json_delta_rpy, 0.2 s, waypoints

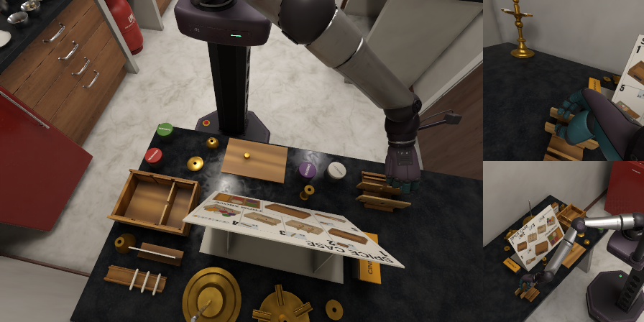R 417 659 97, 4 44 -89, 100 2 6, 18, tips 15 31 124, 23 63 125, 6 63 125, -10 40 66, -21 39 59. Base. Camera 741 228 699, -44 -9 -90, -21 98 0

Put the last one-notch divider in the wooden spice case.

{"arm": {"position": {"x": -1.0, "y": 0.1, "z": -18.4}, "rotation": {"roll": -0.4, "pitch": 0.4, "yaw": 0.0}, "grip": 0.19, "thumb": {"thumb_x": -0.1, "thumb_y": 0.7, "thumb_z": 0.2}, "index": {"index_x": 0.0, "index_y": 0.7, "index_z": 0.0}, "middle": {"middle_x": 0.0, "middle_y": -0.7, "middle_z": -0.4}, "ring": {"ring_x": -0.4, "ring_y": 0.1, "ring_z": 0.2}, "little": {"little_x": -0.2, "little_y": 0.0, "little_z": -0.2}}}
